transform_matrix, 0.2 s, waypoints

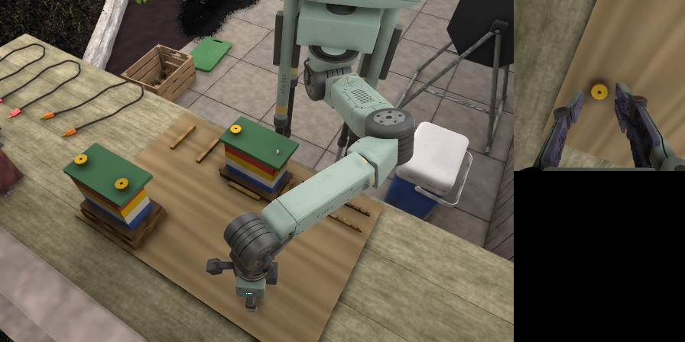R 829 -83 64, 0 0 -100, -99 -12 0, 46. Base. Camera 1076 -22 824, -59 -13 -80, -21 98 0
matrix: 0.121 -0.993 0.002 0.829 -0.993 -0.121 0.001 -0.083 -0.001 -0.002 -1.000 0.064; gripper: 0.046
base: 0.000 0.000 0.000

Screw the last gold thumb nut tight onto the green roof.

matrix: 0.120 -0.993 0.001 0.829 -0.993 -0.120 0.001 -0.083 -0.001 -0.001 -1.000 0.050
